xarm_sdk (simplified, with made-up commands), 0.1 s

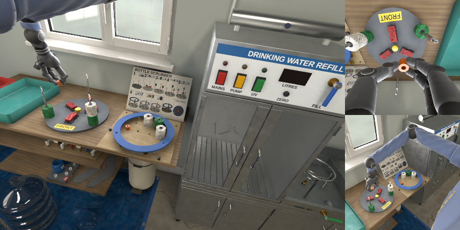R 823 -26 248, 25 -8 -96, 29 96 0, 15, tips 0 -19 176, 15 17 178, -15 18 178. Base. Camera -155 -596 760, 82 -8 -57, -1 -99 11
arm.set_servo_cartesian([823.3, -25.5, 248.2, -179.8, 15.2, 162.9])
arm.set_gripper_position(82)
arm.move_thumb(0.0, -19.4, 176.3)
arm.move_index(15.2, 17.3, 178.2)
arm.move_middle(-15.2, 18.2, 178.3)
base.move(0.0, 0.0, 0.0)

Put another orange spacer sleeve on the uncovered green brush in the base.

arm.set_servo_cartesian([803.2, 21.8, 257.9, -179.8, 15.2, 165.9])
arm.set_gripper_position(0)
arm.move_thumb(0.0, -10.2, 172.7)
arm.move_index(15.2, 10.0, 175.4)
arm.move_middle(-15.2, 11.0, 176.0)
